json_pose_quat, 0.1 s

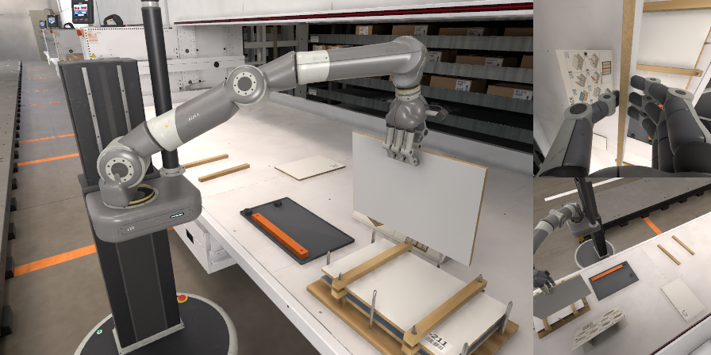R 438 704 1006, -2 30 -95, 4 -95 -30, 8, tips 0 -10 175, 30 21 177, 0 21 177, -30 21 177. Base. Camera 1027 -147 1342, -78 49 -39, 53 85 -1
{"arm": {"position": [0.438, 0.704, 1.006], "rotation": [0.153, -0.988, -0.021, 0.005], "gripper": 0.008, "thumb": [0.000, -0.010, 0.175], "index": [0.030, 0.021, 0.177], "middle": [0.000, 0.021, 0.177], "ring": [-0.030, 0.021, 0.177]}, "base": [0.000, 0.000, 0.000]}

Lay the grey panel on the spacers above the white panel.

{"arm": {"position": [0.438, 0.703, 1.010], "rotation": [0.155, -0.988, -0.021, 0.005], "gripper": 0.000, "thumb": [0.000, 0.007, 0.166], "index": [0.030, 0.013, 0.174], "middle": [0.000, 0.012, 0.174], "ring": [-0.030, 0.013, 0.174]}, "base": [0.033, 0.000, 0.000]}
